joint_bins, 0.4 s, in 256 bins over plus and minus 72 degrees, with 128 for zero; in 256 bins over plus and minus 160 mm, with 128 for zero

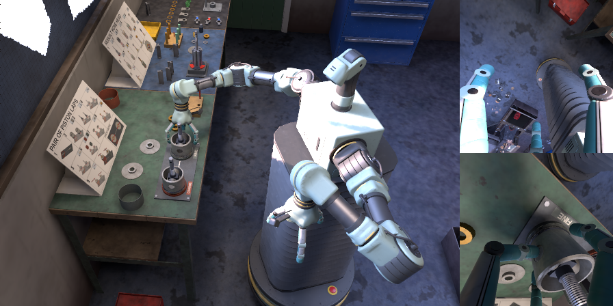R joints 48 57 -47 81 112 -102 -28, 513 -404 51, 7 25 -97, 25 93 26, 71, tips 0 -3 130, 57 33 142, -53 30 142. L joints 136 73 -99 123 -117 147 -49, 305 367 385, 0 0 -100, 72 -70 0, 142, tips 0 82 147, 71 -41 147, -71 -41 147. Torso joints 389. Base. Camera 661 925 1390, -18 -65 -73, -97 25 2

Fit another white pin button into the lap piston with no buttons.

128 127 128 128 128 128 129 135 128 128 128 131 129 129 125 129 129 128 128 128 128 128 128 128 255 128 128 128 128 128 128 128 128 128 128 128 128 128
